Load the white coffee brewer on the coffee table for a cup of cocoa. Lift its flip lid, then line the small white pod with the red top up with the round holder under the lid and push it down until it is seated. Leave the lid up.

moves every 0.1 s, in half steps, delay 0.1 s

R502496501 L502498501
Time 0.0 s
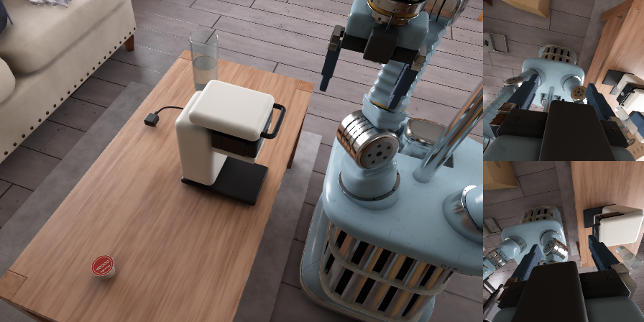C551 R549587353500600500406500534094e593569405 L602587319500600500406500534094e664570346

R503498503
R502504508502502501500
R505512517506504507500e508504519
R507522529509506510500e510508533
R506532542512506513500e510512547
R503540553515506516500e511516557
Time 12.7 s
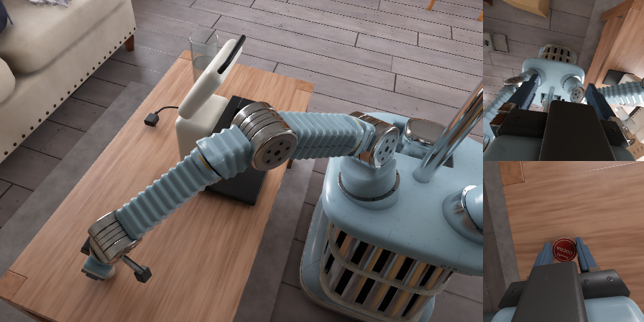C551 R427697326460591513530500596046e516615356 L602587319500600500406500534094e665570347

hold
R500496500498500501494
R502482499
R502460501
R507432504
R519416509
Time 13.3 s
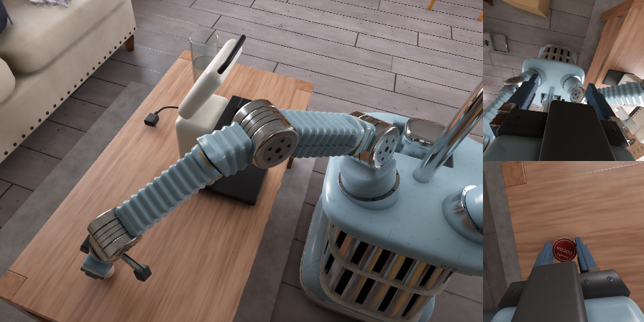C551 R428694326460591512530500596046e517613357 L602587319500600500406500534094e665570347

R539408518
R560412526
R579418533502502499500
R588424537
R591428540
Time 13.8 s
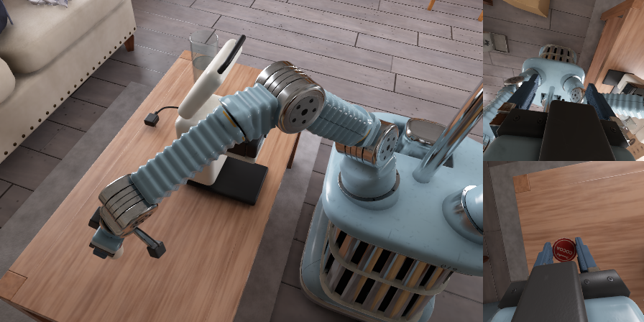C551 R438673331459591512529501596046e527596365 L602587319500600500406500534094e664570347

R592428542
R592428542500504500500
R593428541
R593428539
R593426539501502498500
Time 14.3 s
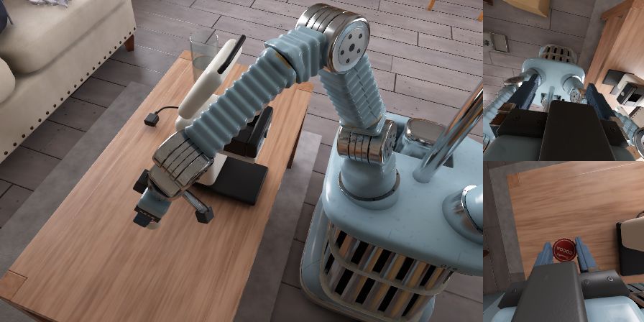C551 R461656340459590512531501595046e544579382 L602587319500600500406500534094e664570347

R591428540
R591428540
R592430542
R588432545502502499500e548498578
R585438554
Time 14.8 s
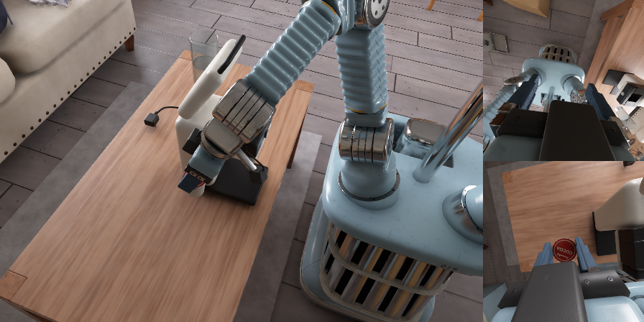C551 R484639350459591513531501595046e556573405 L602587319500600500406500534094e664570346

R580444566
R568458576499502498500
R555472586
R542486592
R530496595502502499500
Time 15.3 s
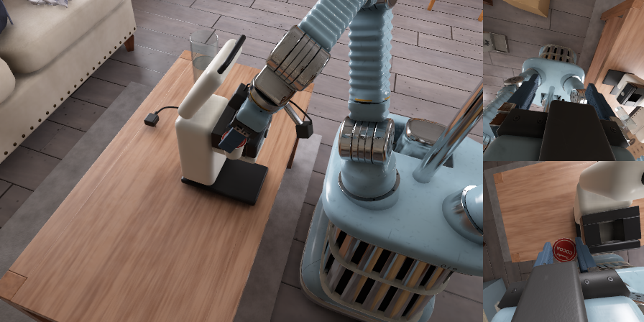C551 R501628367460591513532501595046e570576426 L602587319500600500406500534094e664570346

R524504595
R519506594e546536564
R516506583e539534555
R512504563e530526539
R507500539e519516522
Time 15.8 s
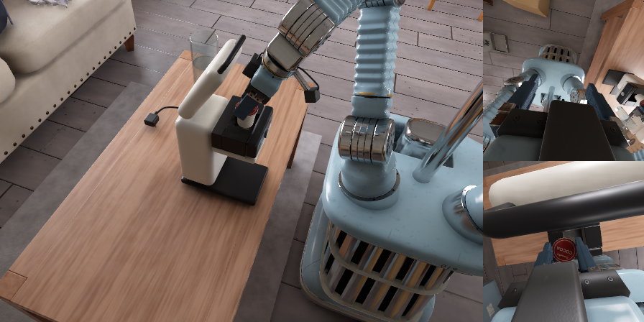C551 R507629390460591513533501594046e582585443 L602587319500600500406500534094e664570346

R505498517
hold
hold
hold
hold
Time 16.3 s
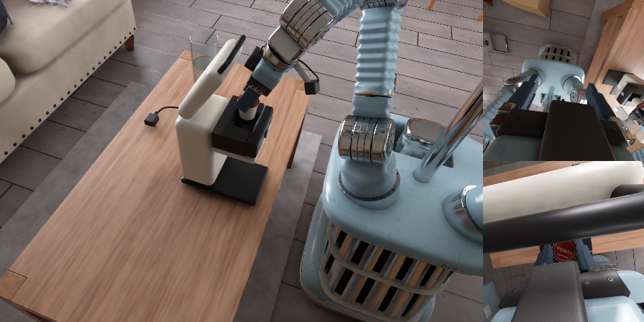C551 R508629395460591514533500594046e585587446 L602587319500600500406500534094e664570346

R496514501
R492532500
R494542500
R498538499
R502534499
